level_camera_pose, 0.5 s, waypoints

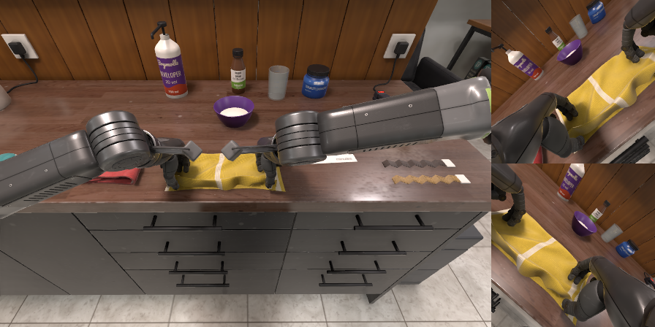R 49 406 381, 0 100 4, -15 -4 99, 36, tips 15 21 124, 24 72 126, 6 73 126, -10 40 66, -22 39 59. L -158 407 377, 0 100 4, -11 4 -99, 37, tips 15 -21 125, 24 -73 125, 6 -73 126, -10 -40 66, -21 -39 59. Base. Head 0 39. Camera 1333, 0 70 72, 100 0 0
R512602345500600504485496599036t500500500i500500500m500500500r500500500l500500500 L461602344500600504489504401037t500500500i500500500m500500500r500500500l500500500 B500500500 E500500

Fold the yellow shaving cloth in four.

R512602347500600504485496599070t501479500i500514500m500514500 L461602346500600504489504401071t501521499i500485500m500485500r500501499 B500499500
